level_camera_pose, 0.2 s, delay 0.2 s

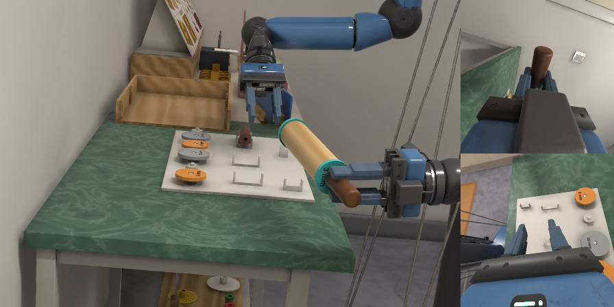R 103 347 1562, 11 68 -72, -99 4 -11, 44. L 192 336 1077, -99 8 -7, -8 -99 -10, 27. Base. Camera 476, 2 27 96, 100 -9 0
R526587640511568428401504489044 L548584519401508493492401490027 B500500500

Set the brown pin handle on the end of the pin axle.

R522590664505587451400503495044 L548584519401508493493401489000
